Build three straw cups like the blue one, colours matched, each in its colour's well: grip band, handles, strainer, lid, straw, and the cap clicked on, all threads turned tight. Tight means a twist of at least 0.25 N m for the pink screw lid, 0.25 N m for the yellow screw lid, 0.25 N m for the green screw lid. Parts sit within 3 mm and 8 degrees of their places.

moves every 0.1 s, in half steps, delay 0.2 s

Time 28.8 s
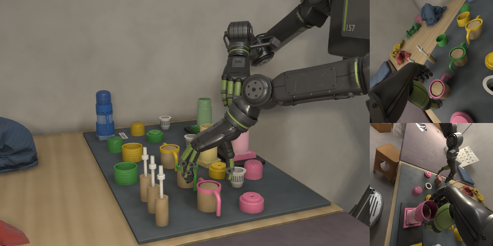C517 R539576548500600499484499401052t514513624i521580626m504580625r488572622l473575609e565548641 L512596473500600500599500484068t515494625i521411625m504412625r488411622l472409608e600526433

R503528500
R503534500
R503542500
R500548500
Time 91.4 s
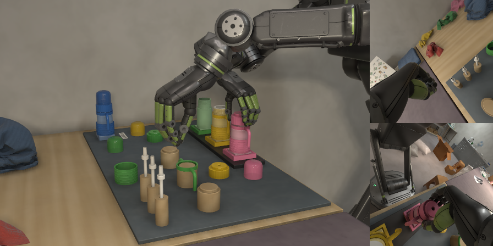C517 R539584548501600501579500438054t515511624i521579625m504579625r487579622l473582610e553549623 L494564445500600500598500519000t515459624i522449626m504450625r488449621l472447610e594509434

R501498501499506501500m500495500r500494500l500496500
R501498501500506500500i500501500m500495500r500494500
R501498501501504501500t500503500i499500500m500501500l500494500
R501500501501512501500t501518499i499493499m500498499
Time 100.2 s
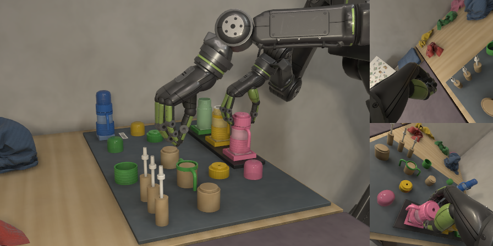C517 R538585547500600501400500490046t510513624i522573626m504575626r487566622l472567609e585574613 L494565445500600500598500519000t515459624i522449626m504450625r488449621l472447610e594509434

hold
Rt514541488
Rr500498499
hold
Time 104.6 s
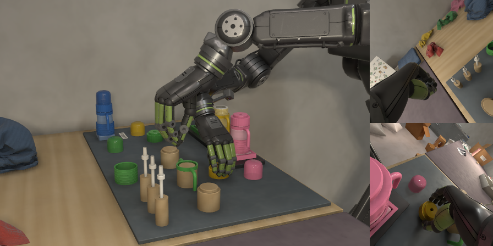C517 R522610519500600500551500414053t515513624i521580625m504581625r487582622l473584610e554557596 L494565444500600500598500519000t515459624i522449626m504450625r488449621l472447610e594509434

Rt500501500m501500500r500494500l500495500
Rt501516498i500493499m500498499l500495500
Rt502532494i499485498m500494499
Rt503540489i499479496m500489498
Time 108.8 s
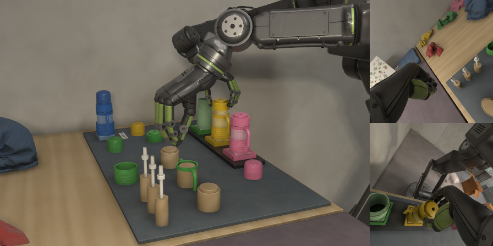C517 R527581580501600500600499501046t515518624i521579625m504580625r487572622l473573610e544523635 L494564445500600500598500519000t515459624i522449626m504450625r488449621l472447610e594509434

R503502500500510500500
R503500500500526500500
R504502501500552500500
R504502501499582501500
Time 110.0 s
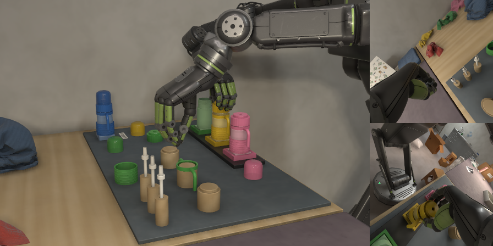C517 R527582580500600499565499424046t515518624i522578625m503579625r488570622l473573610e556519651 L494565445500600500598500519000t515459624i522449626m504450625r488449621l472447610e594509434

R504502498500594500500r500497499
R503502500499588501500
R503504500500582503500
R503502500500574503500
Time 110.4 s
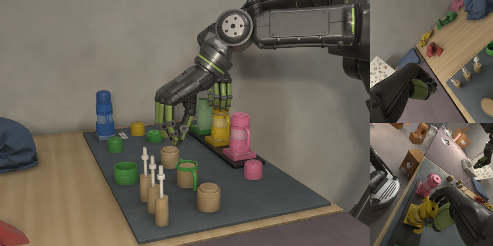C517 R528582579499600500506500400046t514518624i522578625m503579625r487570621l473573610e567512661 L494564445500600500598500519000t515459624i522449626m504450625r488449621l472447610e594509434

R503502500500566500500
R503504500500562500500 Lt501496499
R503504500500562500500
R503502500500564500500
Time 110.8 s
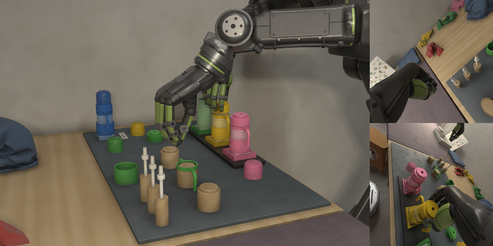C517 R528582579499600501461500408046t514518624i522578625m503579625r487570621l473573610e571509664 L494564445500600500598500519000t515459624i522449626m504450625r488449621l472447610e593509434

R503502500501564501500
R503504500500568503500e491540486
R503498500500498500500t504538487m501484496r501498500e500502500
Re502480504
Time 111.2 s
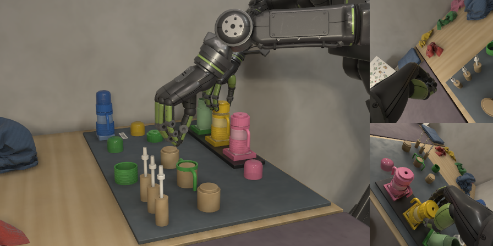C517 R528582578499600501423500436046t514518624i522578625m503579625r487570621l473573610e571510664 L494565445500600500598500519000t515459624i522449626m504450625r488449621l472447610e593509434

hold
hold
Rr500499500
hold
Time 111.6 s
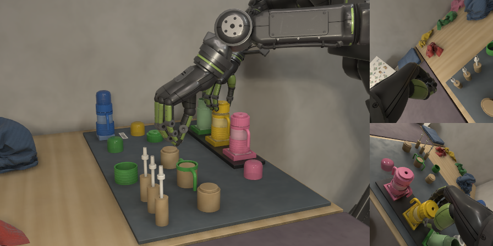C517 R528582579499600501428500430046t515518624i522578625m504579625r488570621l473573610e571510664 L494564445500600500598500519000t515459624i522449626m504450625r488449621l472447610e593509434

R503498500500506500500
R503498500500516500500
R503498497500522500500
R503498497500522500500
R501498499501516501500
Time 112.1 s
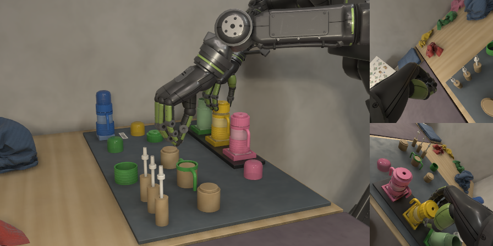C517 R528582578500600501422500438046t515518624i522578625m504579625r487570621l473573610e571511663 L494564445500600500598500519000t515459624i522449626m504450625r488449621l472447610e594509434

hold
R501498499500502500500
hold
R503498500t505538487r500499500
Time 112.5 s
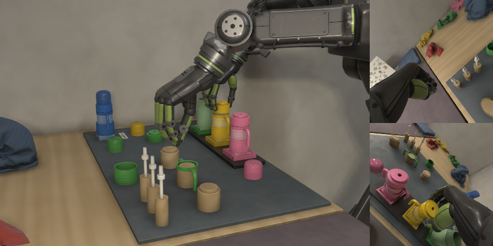C517 R528582578499600502417500444046t514518624i522578625m504579625r487570621l473573610e570512663 L494564445500600500598500519000t515459624i522449626m504450625r488449621l472447610e594509434

R503498500500498500500t502520496i499487498m500492498
R503498500500494500500t499500500i500499500m500499500r500499500
R503498500500492500500t500498500i500502500m500502500r500502500l500502500
R503500500500492500500t500497500i500504500m500504500r500505500l500505500
R503500500500480500500t500489499i500510500m500511500r500515500l500514500
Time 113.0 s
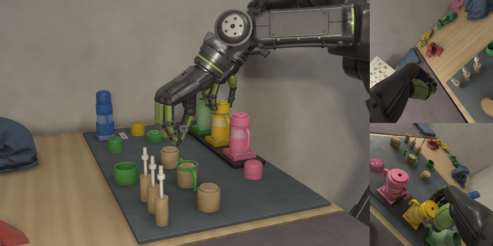C517 R528582578500600501419500442049t515515624i522579625m504580625r487570622l473573610e570511663 L494564445500600500598500519000t515459624i522449626m504450625r488449621l472447610e594509434

R504500501501456499500i499511500m500510500r500514500l500511500
R501500501501440499500t500494500i499505500m500504500r500510500
R500498500500438500500t500500501i499498500m500497500l500503499
R500498500500440500500
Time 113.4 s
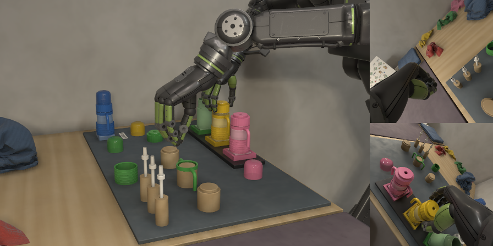C517 R528582579500600502431501428067t515507624i522588625m504589625r487583622l472586610e571510664 L494564445500600500598500519000t515459624i522449626m504450625r488449621l472447610e594509434

R501498501500440500500l500502500
R503498500499434499500t501501500i500499500
R503498500499428499500
R503498497500424500500
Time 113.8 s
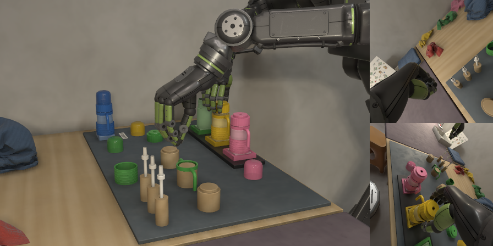C517 R528583579500600502470502405065t514507625i521587625m504587625r487586622l472589609e570509663 L494564445500600500598500519000t515459624i522449626m504450625r488449621l472447610e594509434

R503498497500412500500
R503498500501398499500
R501496499501392499500e435538434
R501496499501390499500
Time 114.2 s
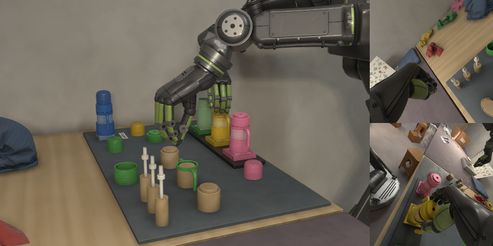C517 R528583579500600501528501404065t515507625i521586625m504587625r487586622l472589609e563515658 L494564445500600500598500519000t515459624i522449626m504450625r488449621l472447610e594509434

R503498500503390500500
R503498500503394500500
R501498501503432500500
R501498501503476500500
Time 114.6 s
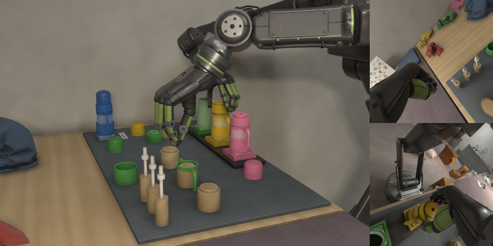C517 R528583579500600500589500455065t515507625i521586625m504587625r487586622l472589609e550523643 L494565445500600500598500519000t515459624i522449626m504450625r488449621l472447610e594509434

hold
hold
hold
hold
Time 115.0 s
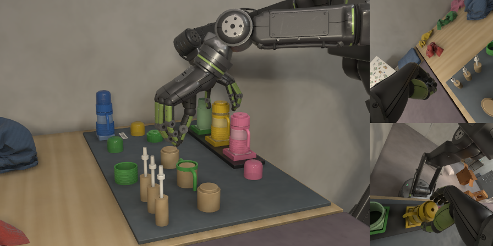C517 R527582579501600501599499484065t515507625i521586625m504587625r487586622l472589609e546524637 L494564445500600500598500519000t515459624i522449626m504450625r488449621l472447610e594509434

hold
R501498499500504500500t500504500i500495500m500495500r500495500l500497500
R503498500499508501500
Rt500504500i500495500m500495500r500495500l500497500e500494503
R503498500500506500500t500504500i500495500m500495500r500495500l500497500
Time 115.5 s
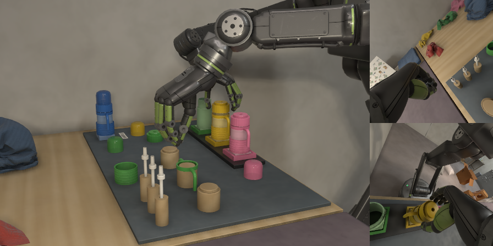C517 R527582579501600501599500483063t515508625i521585625m504585625r487585622l473588610e546524637 L494564445500600500598500519000t515459624i522449626m504450625r488449621l472447610e594509434

Rt500504500i500495500m500495500r500495500l500496500
R501498499500504500500i500495500m500495500r500495500
R503498500500504500500t500499500i500499500m500495500r500495500l500497500
R503498500501506501500t500514498i500493499m500497499r500496500l500493500
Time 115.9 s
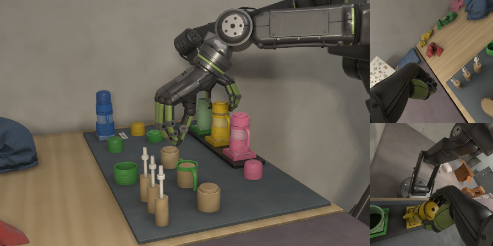C517 R527583579501600501598500478051t515512625i521578625m504578626r487577622l473582610e547523638 L494564445500600500598500519000t515459624i522449626m504450625r488449621l472447610e594509434

Rt502530494i500486498m500494498
R503498500500508500500t503541488i499480496m501490497
R503498500499524501500i499479495m501489497
R503500500499544501500t504539488i499475494m501485496r500497500l500497500
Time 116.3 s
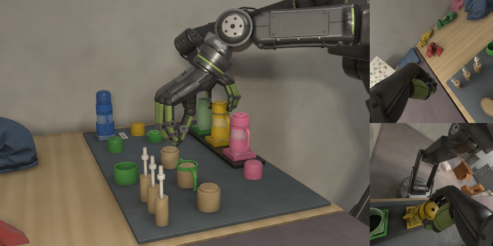C517 R527583579500600502597500475048t515514624i521577625m504577625r487573622l473576610e547523639 L494564445500600500598500519000t515459624i522449626m504450625r488449621l472447610e594509434

R504502498499574501500t504538488
R504502498499598501500
R503504500500608500500
R501504499499608501500e554462559
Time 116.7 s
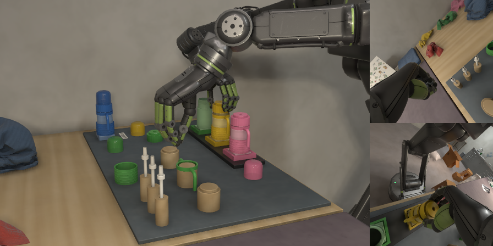C517 R527583579500600501583501444047t514516624i522577626m504578625r487570622l473573610e552522645 L494565445500600500598500519000t515459624i522449626m504450625r488449621l472447610e594509434

R503504497500600503500
R501504499500592503500
R501504499499584501500t506538488
R503504500499572501500
